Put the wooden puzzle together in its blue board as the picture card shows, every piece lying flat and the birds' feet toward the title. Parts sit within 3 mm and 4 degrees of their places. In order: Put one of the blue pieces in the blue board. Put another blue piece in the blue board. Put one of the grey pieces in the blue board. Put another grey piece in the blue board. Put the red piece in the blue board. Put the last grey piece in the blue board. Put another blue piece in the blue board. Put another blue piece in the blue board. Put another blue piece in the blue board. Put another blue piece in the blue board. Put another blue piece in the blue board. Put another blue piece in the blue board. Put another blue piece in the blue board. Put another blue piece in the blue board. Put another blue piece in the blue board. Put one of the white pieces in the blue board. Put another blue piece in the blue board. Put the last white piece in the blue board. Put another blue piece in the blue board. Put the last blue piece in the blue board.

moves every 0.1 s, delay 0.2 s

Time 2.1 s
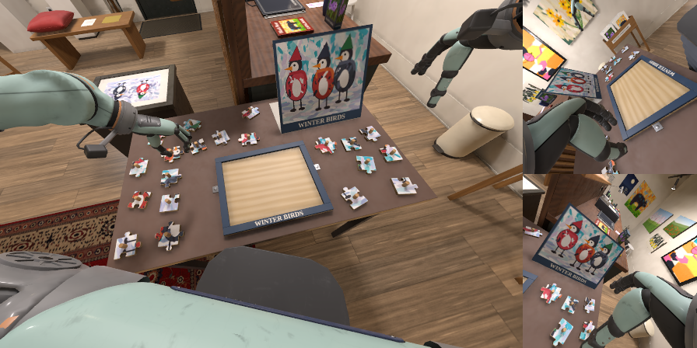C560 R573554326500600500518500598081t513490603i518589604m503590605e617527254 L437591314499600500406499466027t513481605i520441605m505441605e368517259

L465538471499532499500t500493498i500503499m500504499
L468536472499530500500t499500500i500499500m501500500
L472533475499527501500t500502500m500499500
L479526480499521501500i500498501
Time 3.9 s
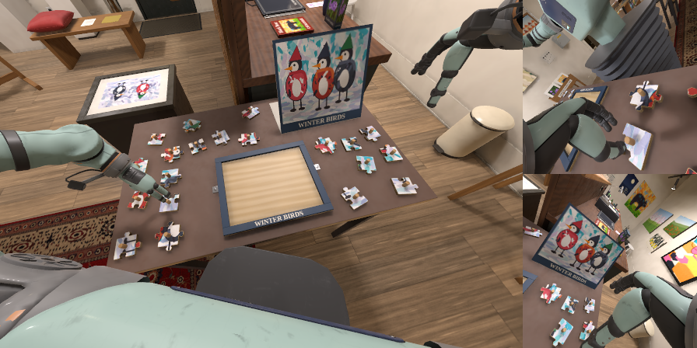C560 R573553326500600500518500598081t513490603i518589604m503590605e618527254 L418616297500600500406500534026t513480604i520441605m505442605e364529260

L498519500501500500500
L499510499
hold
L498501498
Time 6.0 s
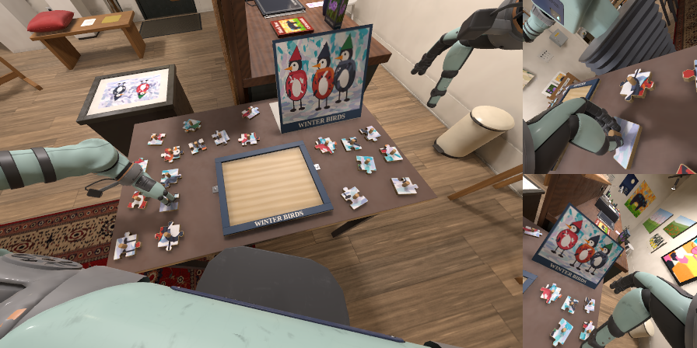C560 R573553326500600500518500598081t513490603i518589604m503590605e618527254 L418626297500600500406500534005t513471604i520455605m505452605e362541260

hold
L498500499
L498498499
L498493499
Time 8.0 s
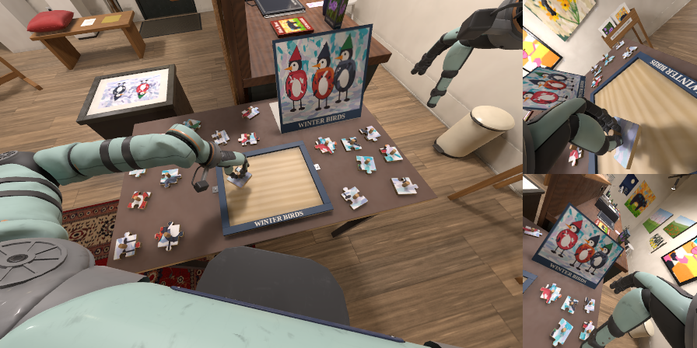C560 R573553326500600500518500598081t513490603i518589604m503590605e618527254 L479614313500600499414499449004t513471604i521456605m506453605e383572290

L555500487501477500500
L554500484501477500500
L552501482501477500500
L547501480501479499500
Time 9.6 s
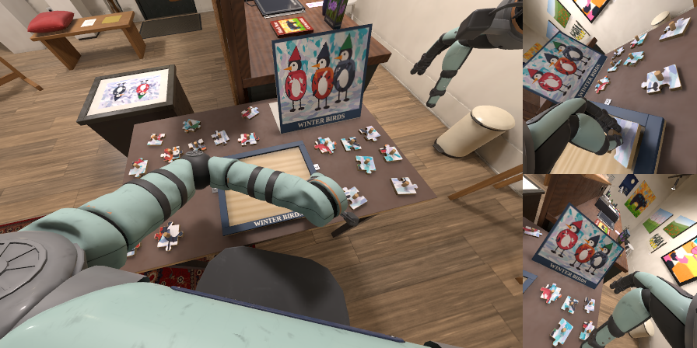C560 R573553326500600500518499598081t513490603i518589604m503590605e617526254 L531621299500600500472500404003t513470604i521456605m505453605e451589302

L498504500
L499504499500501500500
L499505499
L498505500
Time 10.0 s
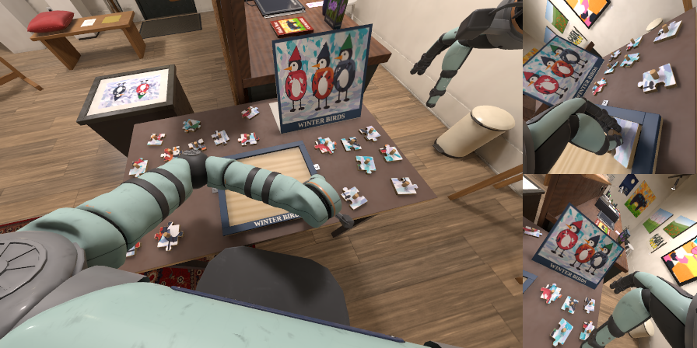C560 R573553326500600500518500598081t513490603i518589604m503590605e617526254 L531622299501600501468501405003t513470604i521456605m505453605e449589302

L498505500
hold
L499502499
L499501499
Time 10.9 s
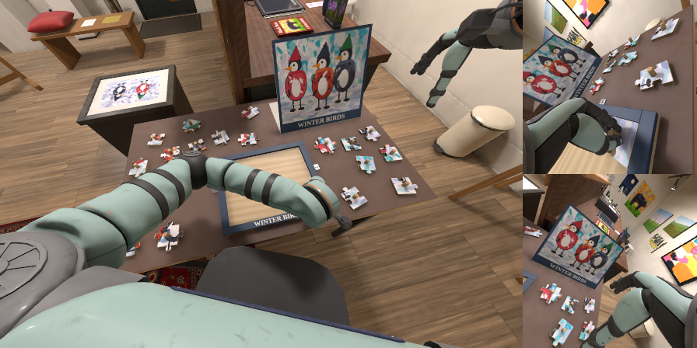C560 R573553326500600500518500598081t513490603i518589604m503590605e617526254 L531624299501600501467501406003t513470604i521456605m505453605e449590302

Lt500502500i500498500m500498500
L498500499t500502500i500497500m500498500
L498498499t500506500i501492500m500494500
L498490500t500508500i500487500m500491500
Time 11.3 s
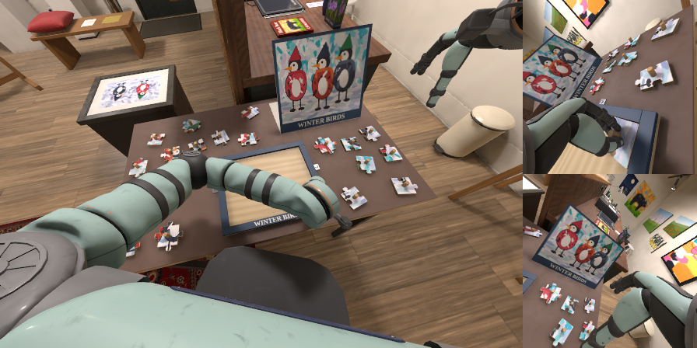C560 R573553326500600500518500598081t513490603i518589604m503590605e617526254 L531624299501600501467501406008t513473604i521454605m505451605e449590302

L497481501t500506500i499490500
L492478505i499494500
L485479510
L474488519
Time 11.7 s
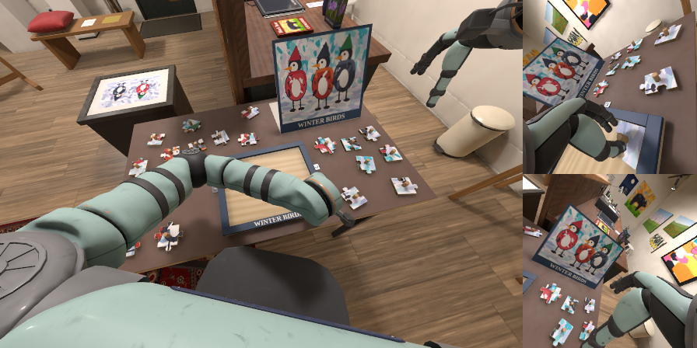C560 R573553326500600500518500598081t513490603i518589604m503590605e617526254 L531618300501600501467501406025t513480604i520442605m505442605e449589303

L465497527
L459501533
L456501535
L455501535
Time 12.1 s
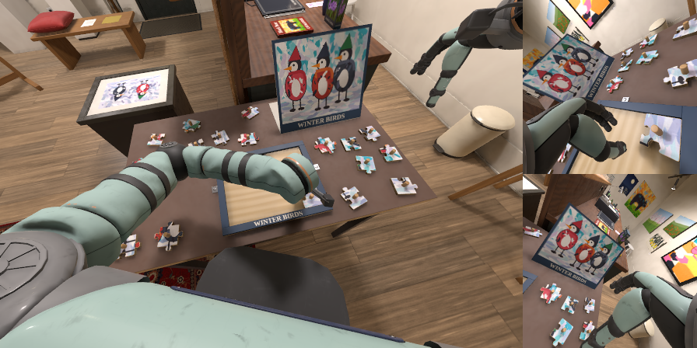C560 R573553326500600500518499598081t513490603i518589604m503590605e617526254 L519614310502600501467501406026t513480604i520441605m505441605e438586306

L455501535
L455502535500500501500e468485499
L455502536
L455501536
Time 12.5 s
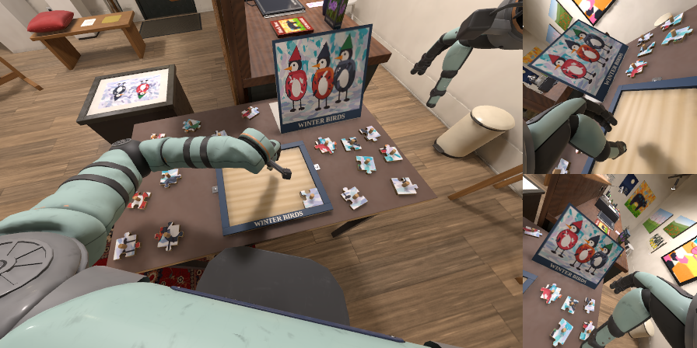C560 R573553326500600500518499598081t513490603i518589604m503590605e617526254 L500614325501600501467501406026t513480604i520441605m505441605e415582305

L455501535
L455501535
L456502534
L455502535500501500500
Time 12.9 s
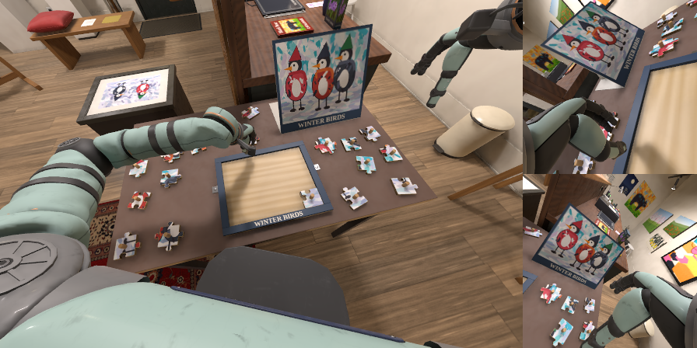C560 R573554326500600500518500598081t513490603i518589604m503590605e618527254 L480614341501600501467501406026t513480604i520441605m505441605e397575300

L456501535
L459501532500500501500
L464502527
L473504520500500500500
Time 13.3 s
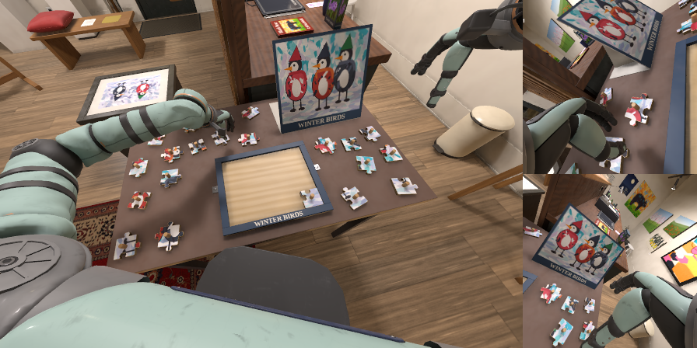C560 R573553326500600500518499598081t513490603i518589604m503590605e618527254 L461614357501600500466500406026t513480604i520441605m505441605e387569295

L483506512
L491505505
hold
hold
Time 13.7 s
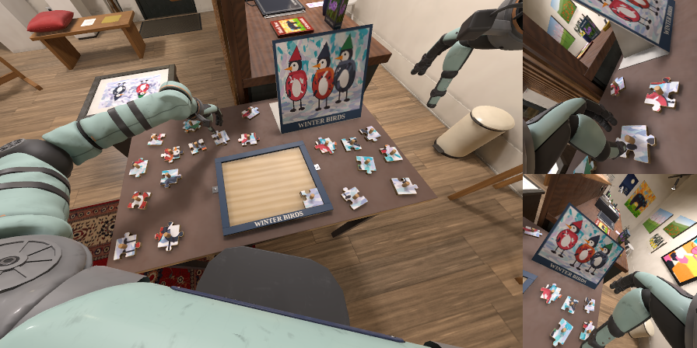C560 R573554326500600500518500598081t513490603i518589604m503590605e618527253 L451615365500600500466500406026t513480604i520441605m505441605e384567293

hold
L500516500
L501530501
L501528500
L499520500
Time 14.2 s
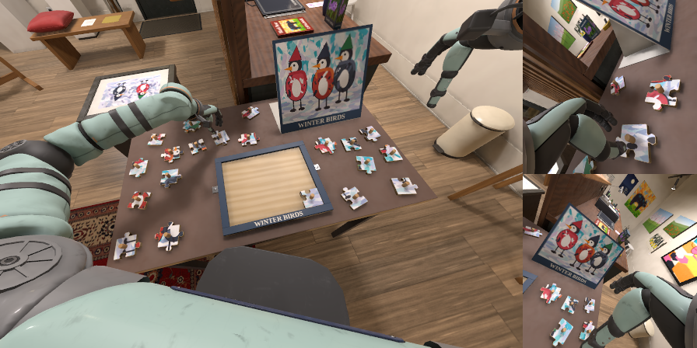C560 R573554326500600501518499598081t513490603i518589604m503590605e618527254 L451618365500600500466500406026t513480604i520441605m505441605e385569293

L498511499
L499504499
hold
hold
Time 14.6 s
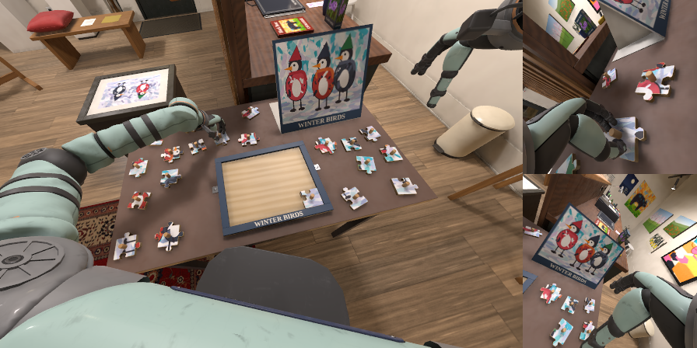C560 R573554326500600500518500598081t513490603i518589604m503590605e618527253 L451627365500600500466500406026t513480604i520441605m505441605e386574292

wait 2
Lt500495500i500505500m500505500
hold
Lt500495500i500505500m500505500
Lt500496500i500505500m500505500
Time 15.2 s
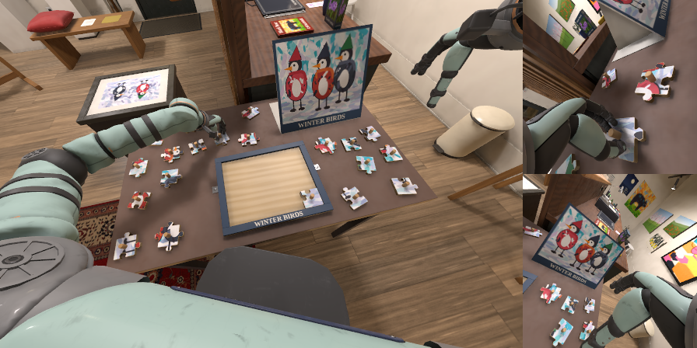C560 R573554326500600500518500598081t513490603i518589604m503590605e618527253 L452627365500600500466500406020t513477604i520445605m505445605e386574293

Lt500496500i500505500m500505500
Lt500496500i500506500m500505500
Lt500496500i500506500m500505500
Lt500496500i500506500m500505500
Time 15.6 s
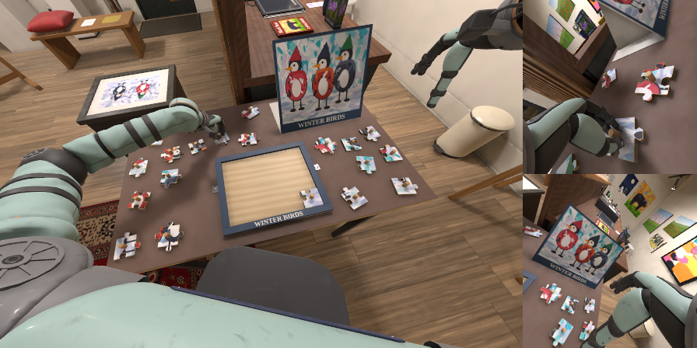C560 R573554326500600500518500598081t513490603i518589604m503590605e618527253 L452627365500600500466500406011t513473604i520450606m505450605e386574293

Lt499500500i500506500m500501500
Lt500496499i499502499m500502499
Lt501491497i498503498m500503498
Lt501489496m500504497
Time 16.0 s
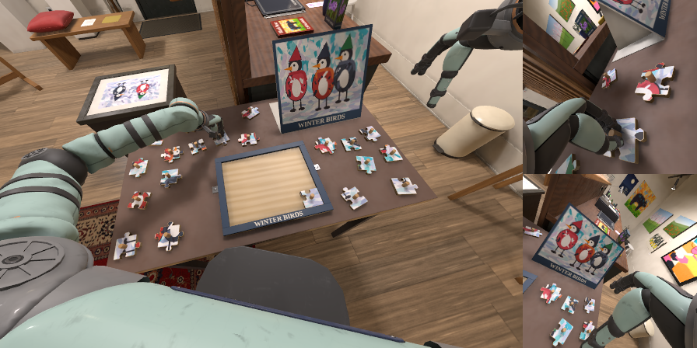C560 R573554326500600500518500598081t513490603i518589604m503590605e618527253 L452626365500600500466500406006t513472605i521455606m505453606e386574293

Lt501488496i499505498m500506497
Lt501490497
hold
hold
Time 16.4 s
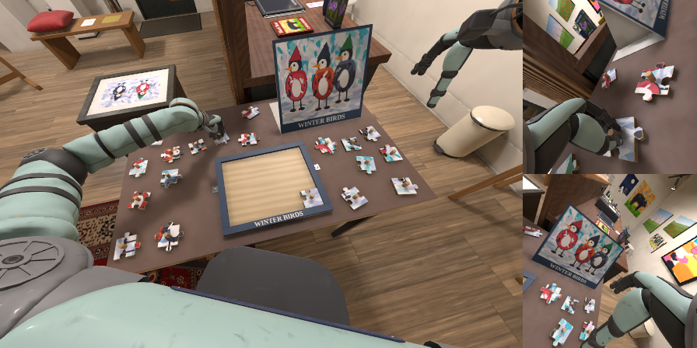C560 R573554326500600500518500598081t513490603i518589604m503590605e618527253 L452627365500600500466500406004t513470604i520454606m506453605e386574293

L498500500
L498498500
L499493499
L500488498
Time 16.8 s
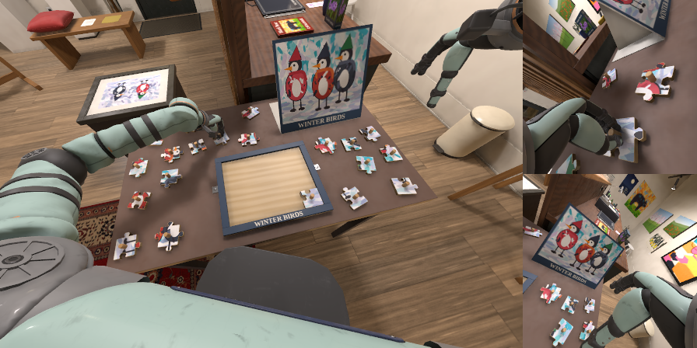C560 R573554326500600500518500598081t513490603i518589604m503590605e618527253 L452626365500600500466500406004t513470604i521455606m506453605e386574293

L503481494500504500500
L509476488500510500500
L518480479500516500500
L526487471500522500500
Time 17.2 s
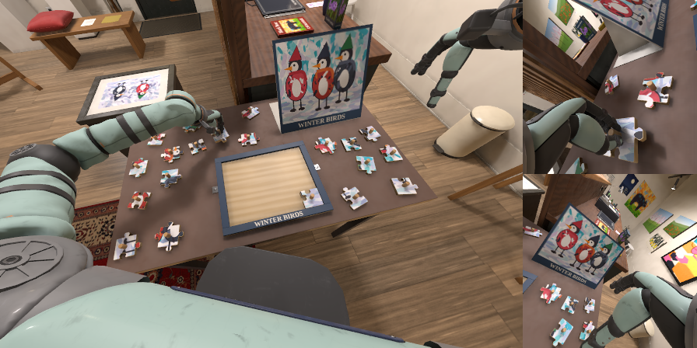C560 R573554326500600500518500598081t513490603i518589604m503590605e618527253 L453619363500600500462500408004t513470604i521455606m506453605e385571293

L530494465499527500500
L532499463499529499500
L534501463499529499500
L534502462499529500500
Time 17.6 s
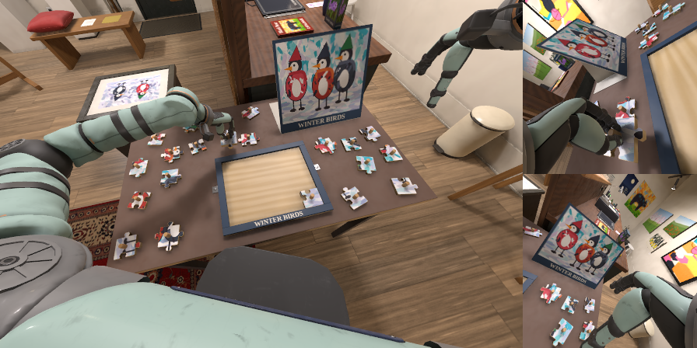C560 R573554326500600500518500598081t513490603i518589604m503590605e618527254 L466614350499600501432500427004t513470604i521455606m506453605e384567293

L534502461499530500500
L534501462499530499500
L534501462500530499500
L534501462500530499500
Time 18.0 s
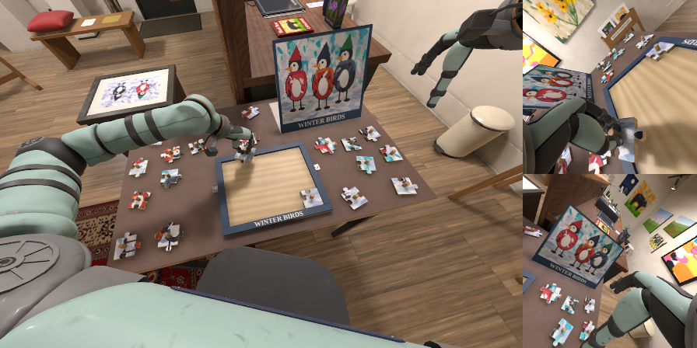C560 R573554326500600500518500598081t513490603i518589604m503590605e618527254 L481614334499600500407499463004t513470604i521455606m506453605e388569296

L534501462499529500500
L533501462499529500500
L533501462499529499500
L533501462499529499500
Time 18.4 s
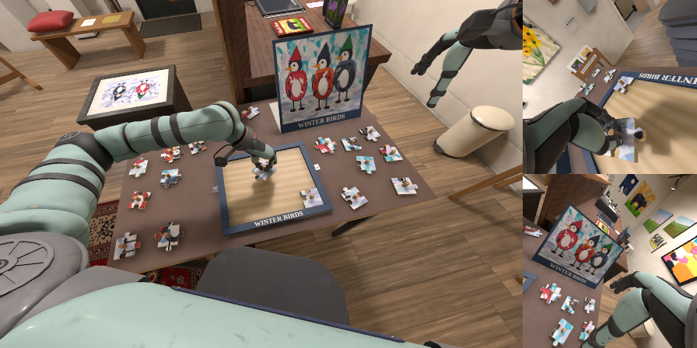C560 R573554326500600500518500598081t513490603i518589604m503590605e618527254 L497614317499600500400499508004t513470604i521455606m506453605e398573302

L531500465500527500500
L527501470500523500500
L519504478500516499500
L510507485500510499500
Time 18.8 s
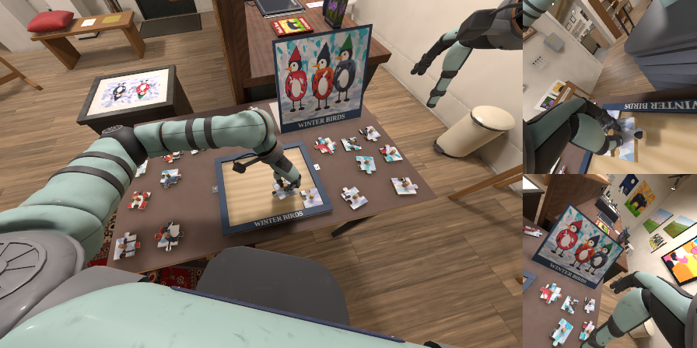C560 R573554326500600500518500598081t513490603i518589604m503590605e617526254 L512614301499600500413499549004t513470604i521455606m506453605e415575309

L503514493499505500500
L499519498
L499513499500500499500
L499505499
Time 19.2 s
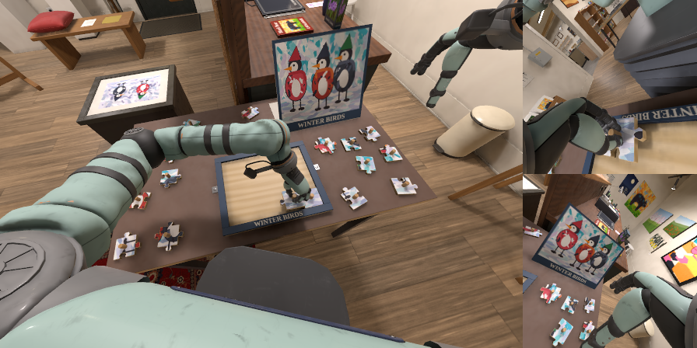C560 R573554326500600500518499598081t513490603i518589604m503590605e617526254 L516618296499600500420500560004t513470604i521455606m506453605e423578310

hold
hold
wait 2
L498500501
hold
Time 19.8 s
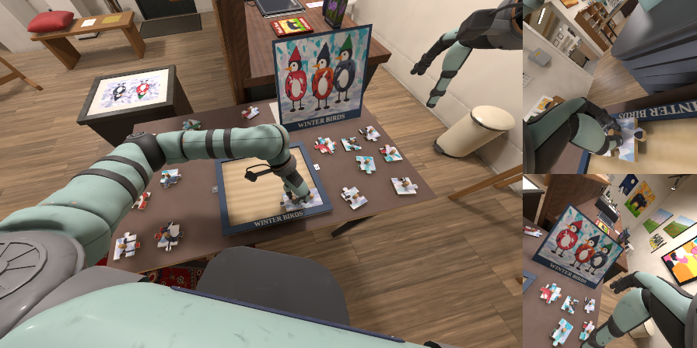C560 R573554326500600500518500598081t513490603i518589604m503590605e617526254 L517621296500600500420500560004t513470604i521455606m506453605e423580308

hold
hold
L499503499500500499500
L499505500500501498500
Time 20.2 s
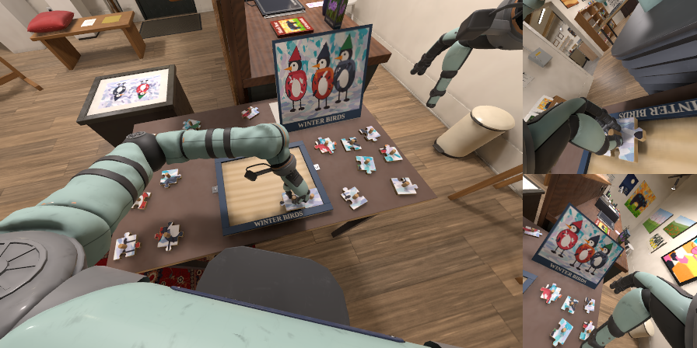C560 R573554326500600500518500598081t513490603i518589604m503590605e617526254 L517620296500600500420500560004t513470604i521455606m506453605e423580308

L499505500500501498500
L499504499
L498505499
L498505500
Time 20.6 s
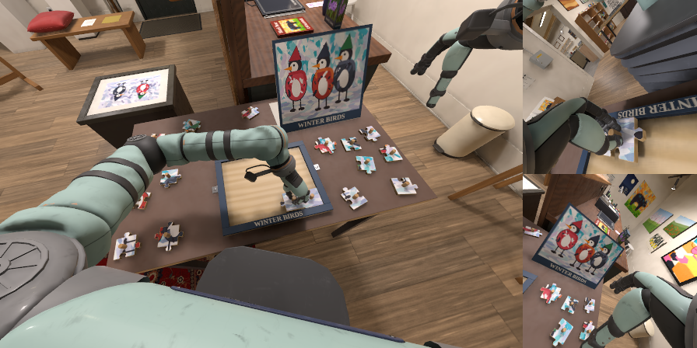C560 R573554326500600500518500598081t513490603i518589604m503590605e617526254 L517622296502600500421502561004t513470604i521455606m506453605e423581308

L499505500
L499505499t502490497
L499504499
hold
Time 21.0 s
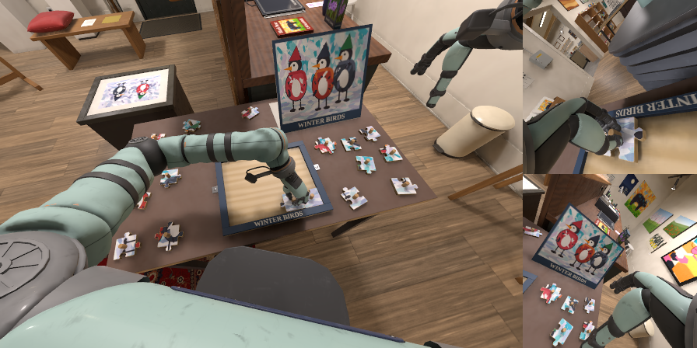C560 R573554326500600500518500598081t513490603i518589604m503590605e617526254 L517624296502600500421502561004t513470604i521455606m506453605e423583307

hold
hold
Lt501495499i499502499m500503499
Lt499500500i500501500m500500501
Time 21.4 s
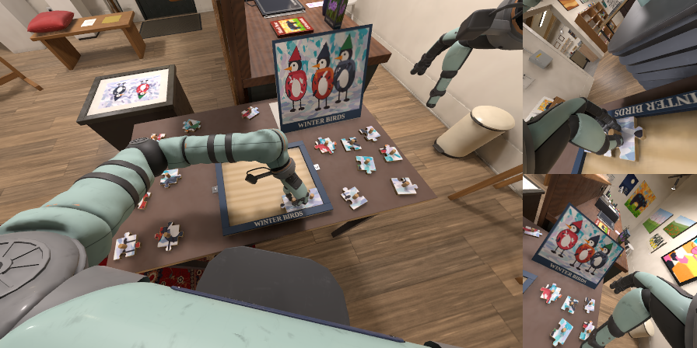C560 R573554326500600500518500598081t513490603i518589604m503590605e617526254 L517625296502600500421502561004t514470604i521454606m506453605e423583307

Lt500501500i500499500m500499500
Lt500501500i500499500m500498500
L498500500t500502499i500498499m500498499
L498498500t500503500i500497500m500497500
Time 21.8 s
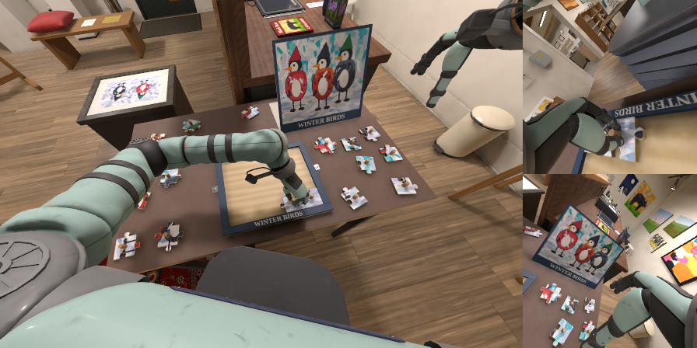C560 R573554326500600500518500598081t513490603i518589604m503590605e617526254 L517625296502600500421502561007t514472605i521453606m506452606e423583307

L498490499t500508500i500489500m500491500
L499480499i499489500m500491500
L499472499t499505500
L498468499
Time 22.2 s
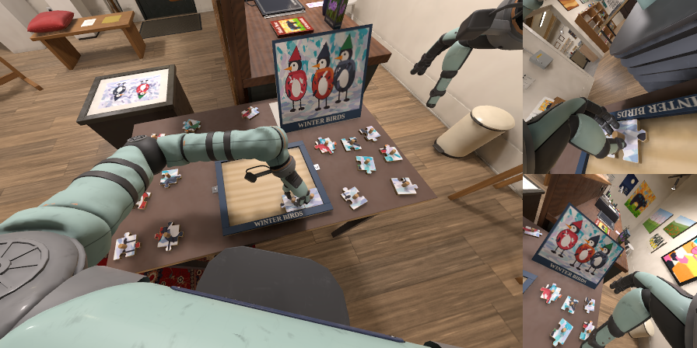C560 R573554326500600500518500598081t513490603i518589604m503590605e617526254 L517621296502600500421502561019t514477605i521446606m506446606e423582307

L498473499i500499500
L498482500e516490507
L499491500
hold
